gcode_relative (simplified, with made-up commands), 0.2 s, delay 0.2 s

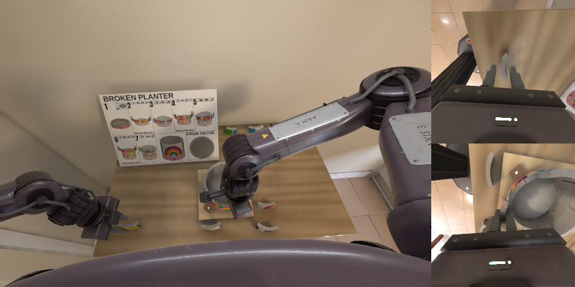R 290 -76 96, -1 0 -100, 97 23 -1, 10. L 269 292 63, -1 -15 -99, 99 -11 0, 30. Base. Camera 126 -4 700, 57 -5 -82, -8 -100 0

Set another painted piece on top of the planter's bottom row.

T1 G91 G1 X6.0 Y1.4 Z-1.1 A0.4 B-0.4 C0.0 S0.0
